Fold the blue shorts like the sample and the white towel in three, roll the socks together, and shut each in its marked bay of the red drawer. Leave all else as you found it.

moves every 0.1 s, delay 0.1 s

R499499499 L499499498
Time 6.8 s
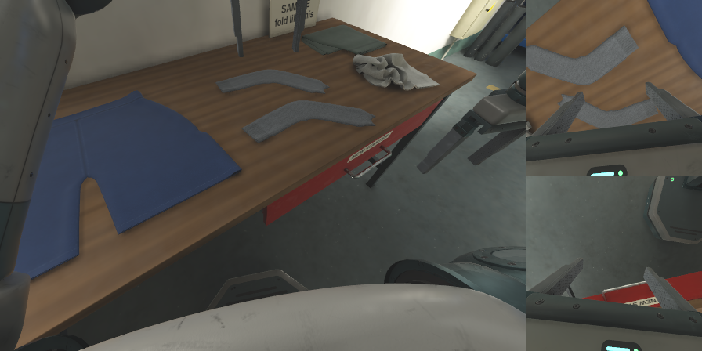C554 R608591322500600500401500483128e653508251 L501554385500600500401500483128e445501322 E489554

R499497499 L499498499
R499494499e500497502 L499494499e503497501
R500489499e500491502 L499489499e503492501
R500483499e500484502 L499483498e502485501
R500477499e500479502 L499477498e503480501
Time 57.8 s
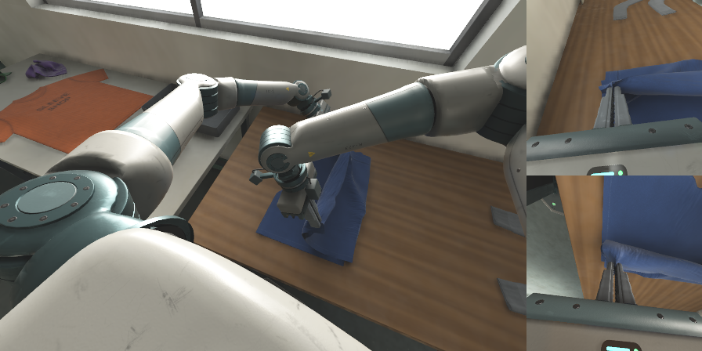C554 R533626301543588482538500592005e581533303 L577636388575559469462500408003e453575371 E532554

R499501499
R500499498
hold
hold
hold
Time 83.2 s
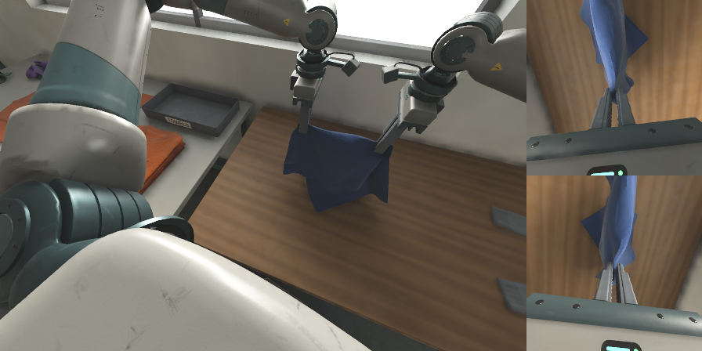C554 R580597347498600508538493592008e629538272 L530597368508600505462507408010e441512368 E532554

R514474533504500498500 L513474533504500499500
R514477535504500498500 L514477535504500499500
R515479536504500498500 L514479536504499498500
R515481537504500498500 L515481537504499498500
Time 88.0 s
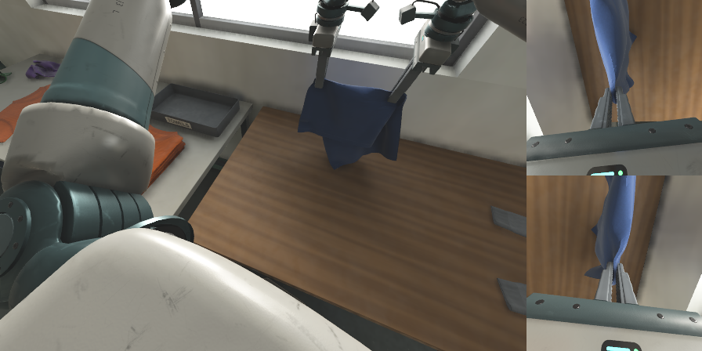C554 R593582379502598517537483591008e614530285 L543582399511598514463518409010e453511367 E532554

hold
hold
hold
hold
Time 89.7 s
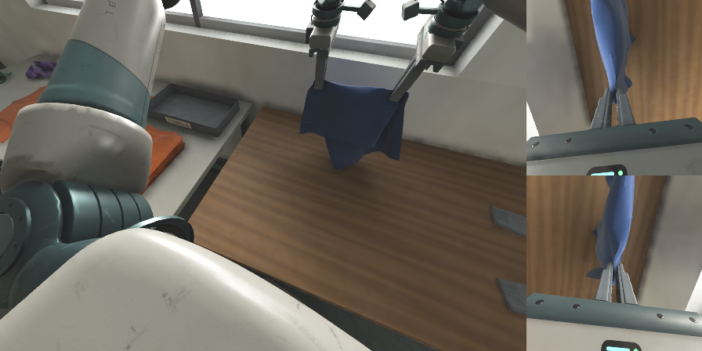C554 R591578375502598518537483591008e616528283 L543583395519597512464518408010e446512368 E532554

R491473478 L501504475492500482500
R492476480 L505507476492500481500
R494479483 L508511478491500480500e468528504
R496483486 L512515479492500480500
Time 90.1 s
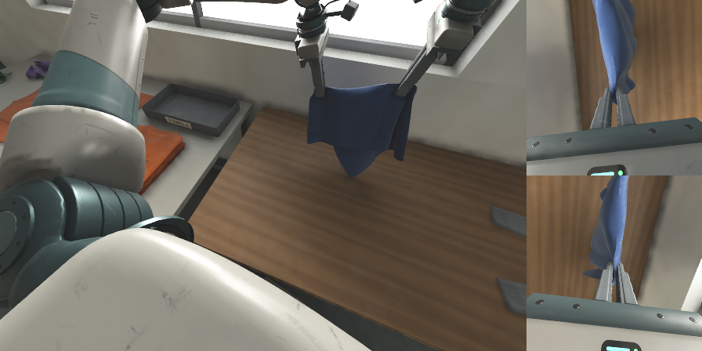C554 R588569368502598518537483591008e618523280 L544586387542591502468517407010e434520370 E532554

R497485487 L515519480492500480500
R497488489 L517520481492500480500
R498490491 L519521483492500479500
R498492494 L522520484492500479500
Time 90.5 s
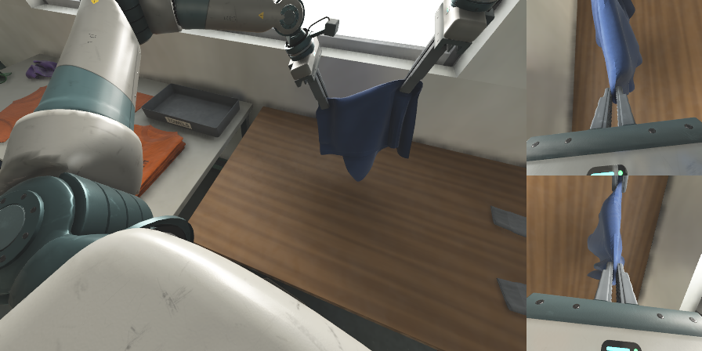C554 R587566366502598518537483591008e619521278 L549592382559581495471515405010e426531371 E532554

R499494495 L522520485492500480500
R499495496 L521516488493500483500
L516513490495500486500
L511507493497500491500
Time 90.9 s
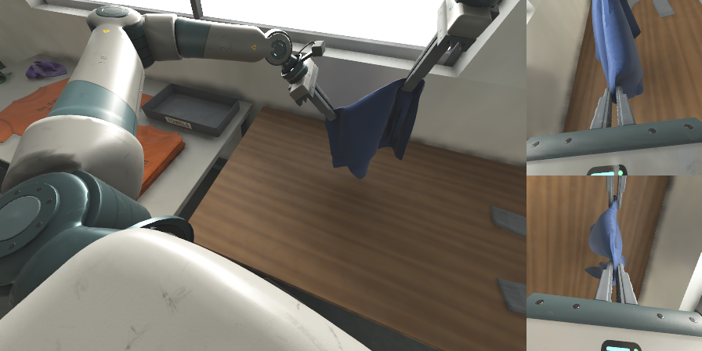C554 R587565365502598517537483591008e620520277 L556598378574566488474512404010e423543371 E532554

hold
hold
hold
hold
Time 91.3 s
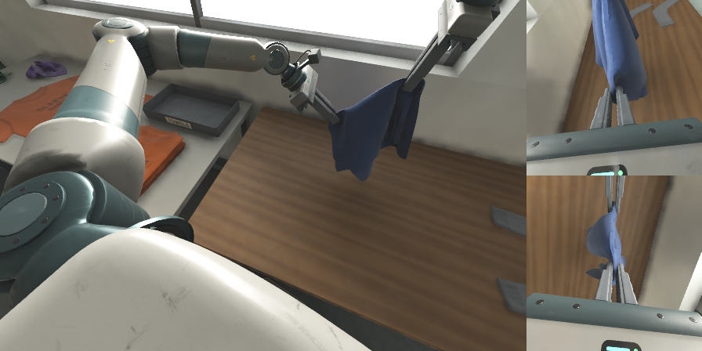C554 R587565365502598517537483591008e620520277 L557599378577563487475512404010e422545371 E532554

hold
hold
hold
hold
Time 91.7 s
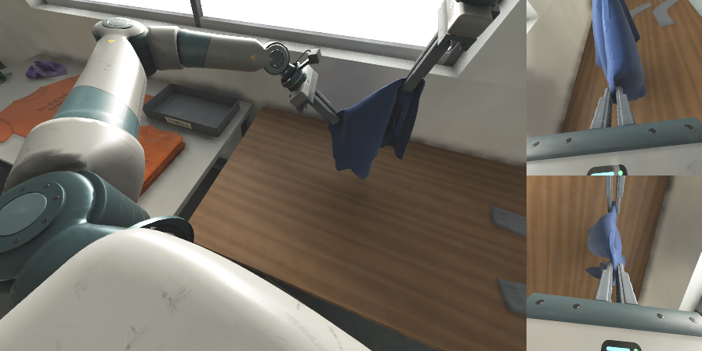C554 R587565365502598517537483591008e620520277 L557599378577563487475512404010e422545371 E532554

hold
hold
hold
hold
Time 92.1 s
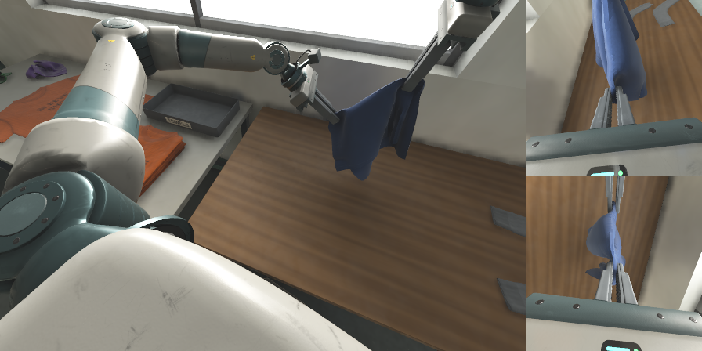C554 R587565365502598517537483591008e620520278 L557599378576563487474512404010e422545371 E532554

hold
hold
hold
hold
hold
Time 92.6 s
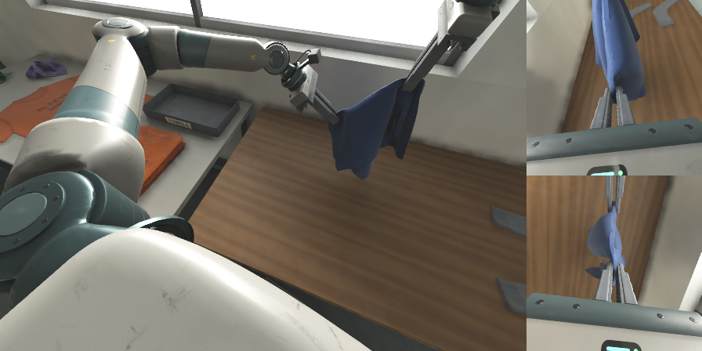C554 R587565365502598517537483591008e620520277 L557599378576563487474512404010e422545371 E532554

hold
hold
hold
hold
hold
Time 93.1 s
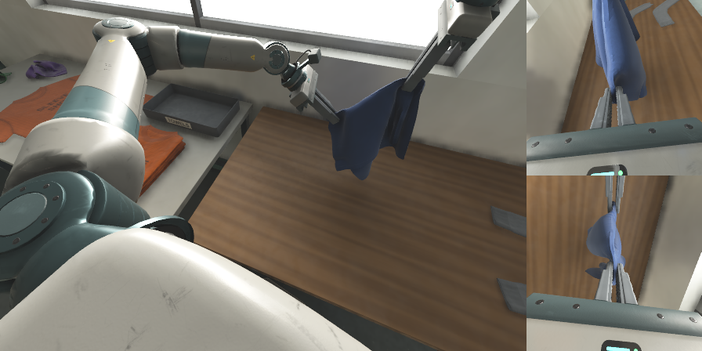C554 R587565365502598517537483591008e620520277 L557599378576563487474512404010e422545371 E532554

hold
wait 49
R500498499 L500498500
R502499503 L498496505501500503500
R504500508 L496493511502500506500
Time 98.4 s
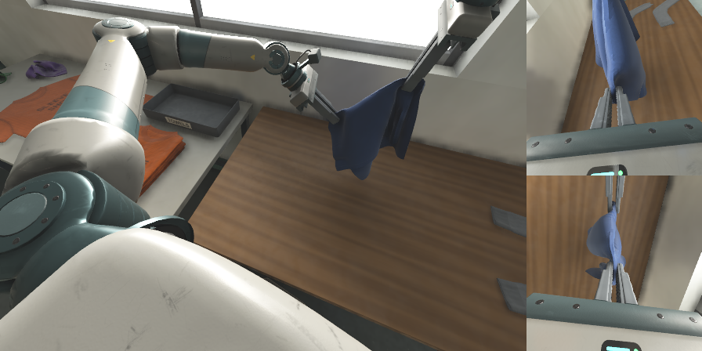C554 R587565365502598517537483591008e619520278 L557599378576564487474512404010e422545371 E532554

R507502515 L493489521504500511500
R509504521 L491486528506500514500e521474503
R511505525 L489483533507500517500
R511506526 L489481535508500519500
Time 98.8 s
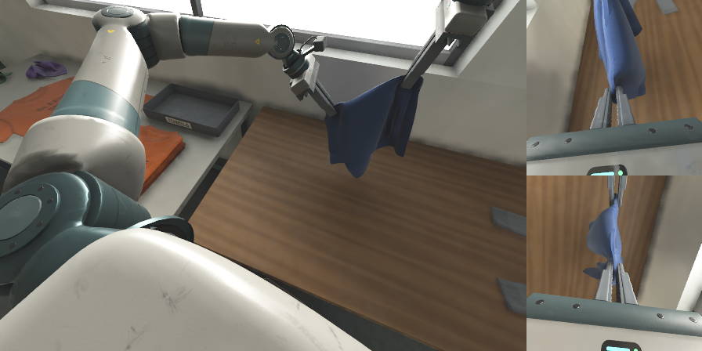C554 R590567372501599517537484591008e615521282 L554595387567574491472513405010e427538372 E532554

R511507524 L489480533509500520500
R510508523 L490479532509500521500
R510509521502500500500 L491478529510499521500
R509510521502500499500 L492476527510499521500
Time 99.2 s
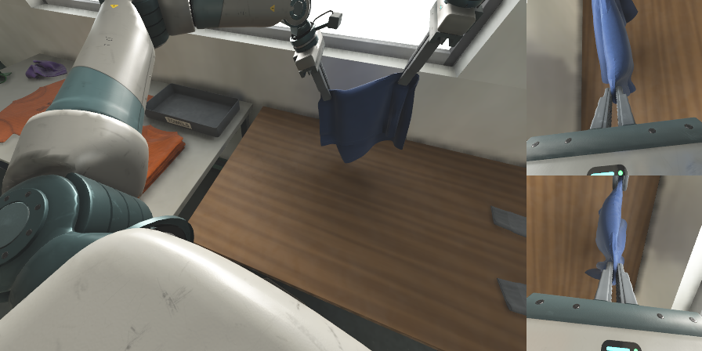C554 R593570380501599517537484591008e609523287 L551589398548588499469516406010e437527372 E532554

R509511520503500499500 L493473526510499521500
R508513519503500499500 L493472524510500521500
R506514515503500499500 L494474520511500521500
R505516511503500499500 L494480515511500520500
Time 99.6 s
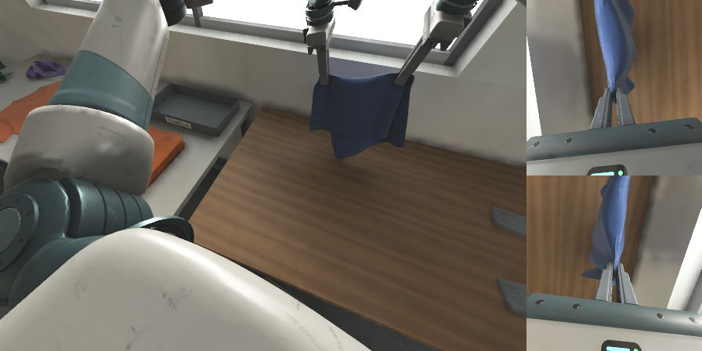C554 R596574387502598519537481591008e605526290 L549581407526596509465518408010e451516369 E532554

R502521503503501499500 L495494506509499515500e531483492
R498526494 L494508496506499509500
R495529487502500499500 L494521488504500504500
R493529482502500500500 L493529482
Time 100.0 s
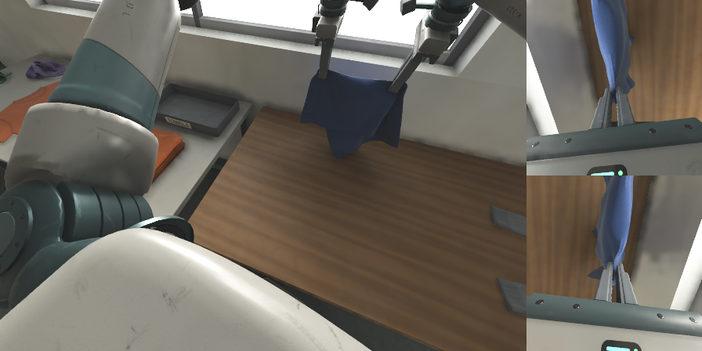C554 R596582387504597522538478590008e608530289 L547582408513598518463522410010e457512367 E532554

R492529478502500500500 L491532479502500500500
R491529475503500500500 L491532476502500499500
R491528473503500499500 L490530473503500498500
R489527471503500499500 L490528471503500498500
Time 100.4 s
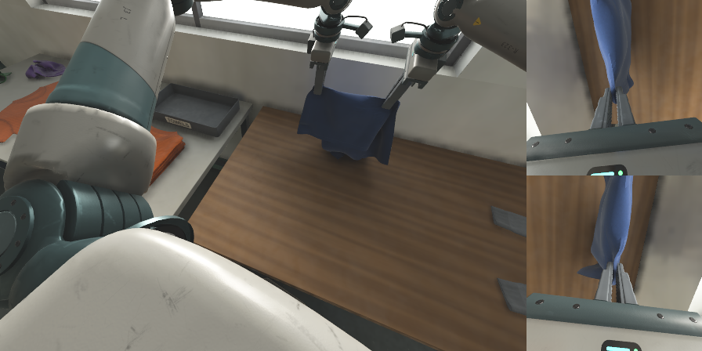C554 R593593380505597525537475589008e618536283 L544593401514597521463524410010e452515369 E532554

R489526470503500499500 L489527470503500498500
R488526470504500499500 L489526470503500499500e490506502
R489527470504500499500 L489526471503500499500e492506502
R489527471504500499500 L489526471503500499500e494506502
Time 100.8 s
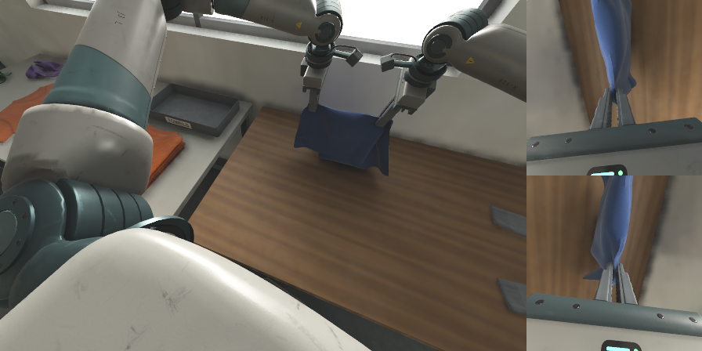C554 R589602371506595529537470588008e626541276 L540602392515596525463529412010e447516370 E532554

R489527470503500499500 L489526470503500498500e494507502
R488526470503500499500 L488526470503500498500
R488525470503500499500 L488526470504500499500
R489526470504500498500 L488526471504500499500
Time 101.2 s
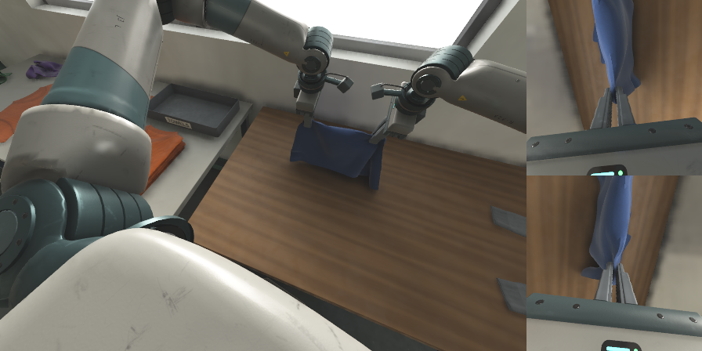C554 R585611362508594533537466587008e631546271 L536611383517594529464533413010e445518370 E532554

R489527471504500498500 L489527471504500499500
R489527472504500498500 L489527471504500498500
R489527472504500499500 L489527471504500498500
R489526472504500499500 L488527471504500498500
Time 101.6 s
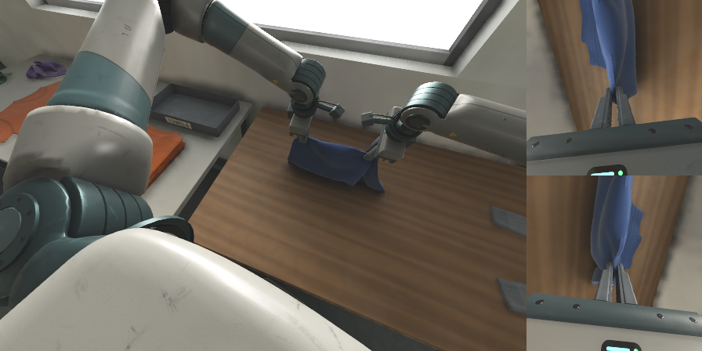C554 R582620353510592537536461585008e634552267 L532621373519592533464538415010e445523372 E532554

R489526471504500499500 L489526471504500499500e507519505
R489527471504499498500 L489526471504500499500e511520504
R489527470504499498500 L489526471504500499500e513522504
R489527471504500498500 L489527471504500498500e512526504
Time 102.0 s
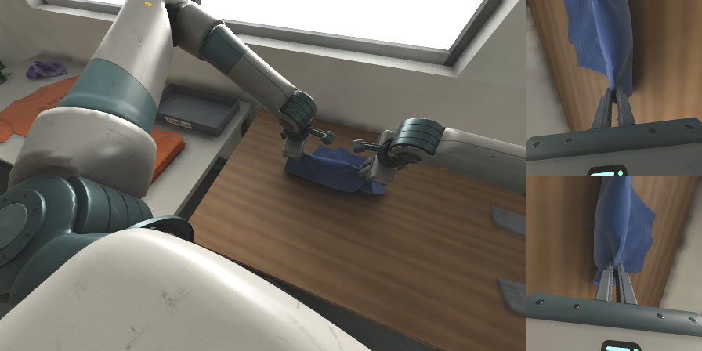C554 R578629344512590542534457583008e636559263 L529630364521590537465542416010e447530373 E532554

R488526471504500499500 L489527471504500498500e513529504
R488526471503500499500 L489527470e515529503
R489526470503500499500 L488526470503500499500
R489526470503500498500 L488526470503500499500
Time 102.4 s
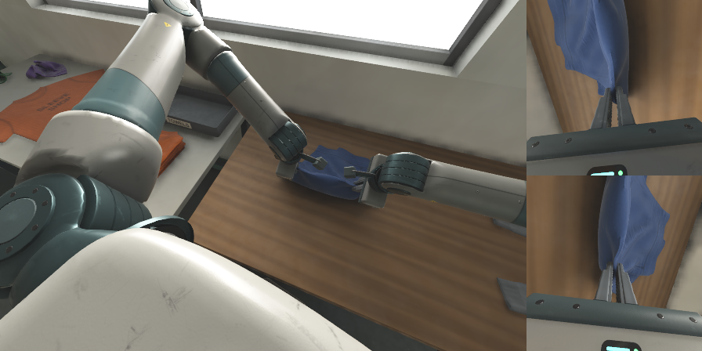C554 R574640333513588546534453581008e637567260 L524640354522588541466547418010e452539374 E532554

R488526470504500498500e499525493 L488526470504500498500
R488525471504500498500 L489525471504500498500e512544500
R490521475504500499500 L490521475504500498500e507547498
R492516481504500499500 L492515480504500499500e505540498
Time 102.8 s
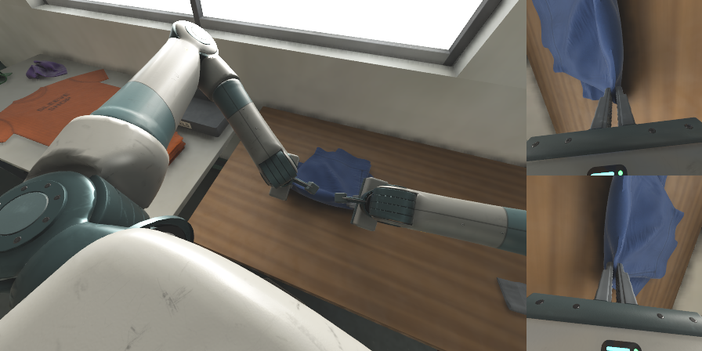C554 R570647325515586549533449579007e636575258 L521647346524586545467551420010e456553374 E532554

R495509488 L495509488e503525498
Le502511499
R499500497
hold
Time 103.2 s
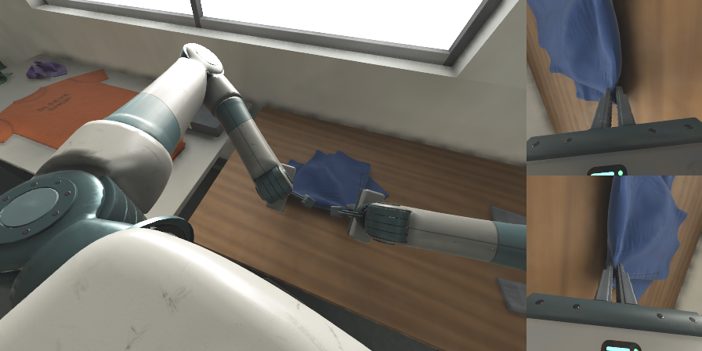C554 R569650323515584551533447578007e636578257 L520650343524585547467553422010e457559374 E532554

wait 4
L499499499
R499500500
hold
hold
R500499499
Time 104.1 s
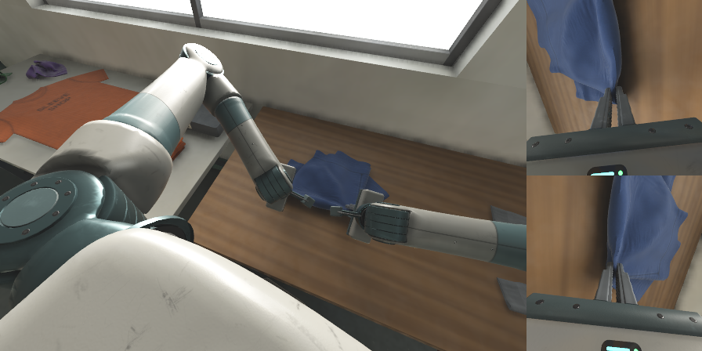C554 R569650323515585551533447578007e636579257 L520650343524585547467553422010e457559374 E532554

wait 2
R500499499500500500528 L499499499500500499526
R499499498
hold
R499499498500500499500
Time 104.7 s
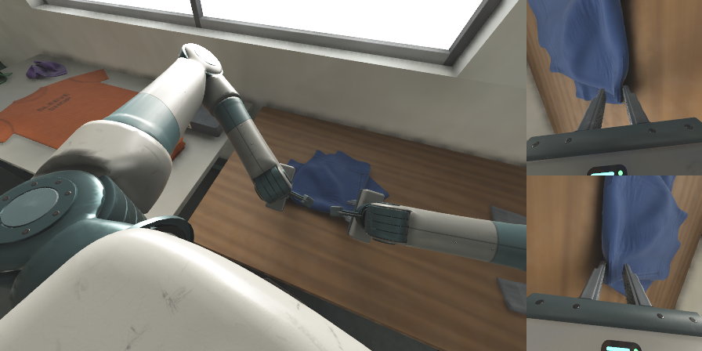C554 R569650323515585551533447578035e636578257 L520650343525585547467553422036e456560374 E532554

R500499498
L499499498
hold
hold
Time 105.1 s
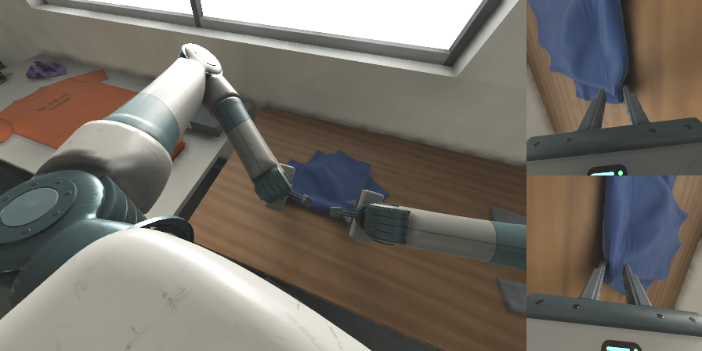C554 R569650322516585551532447578035e636579257 L519650343525585547468553422036e456560374 E532554

L500499499
R499499499
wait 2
R498491497497500501514 L499492497497500501514
R498483496493500503500 L498484496494500502500
R498471495488501505500 L498471495489500505500e487460503
